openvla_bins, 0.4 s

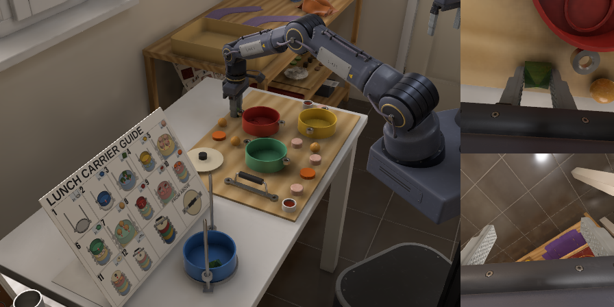R 717 -420 1692, 1 82 58, -88 28 -39, 110. L 21 -147 1760, 1 82 58, -43 52 -73, 32. Base. Camera 918, -1 -82 -58

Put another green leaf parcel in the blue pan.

128 128 128 128 128 128 255 127 108 109 128 126 126 60 128 128 128
